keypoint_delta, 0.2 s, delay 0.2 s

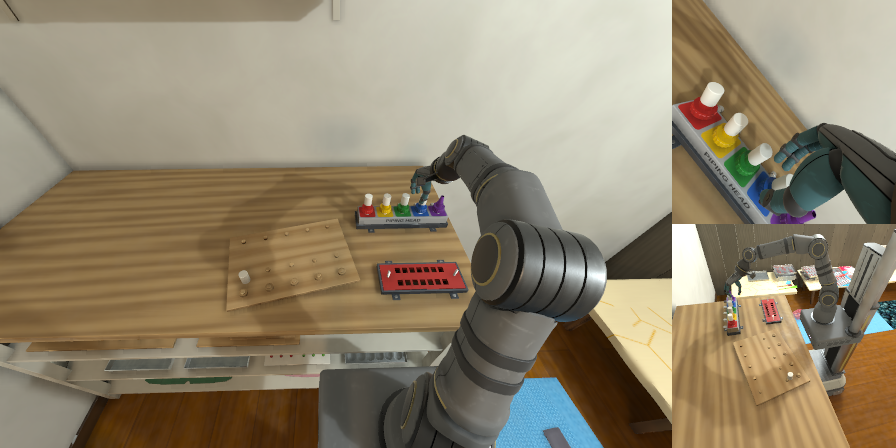R 235 448 551, 0 100 1, -13 0 99, 32, tips 12 17 104, 20 61 105, 5 62 105. Base. Camera 583, 0 72 70, 100 0 0

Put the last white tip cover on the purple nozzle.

R384514451503500504496500494t500500500i500500500m500499500 B500500500
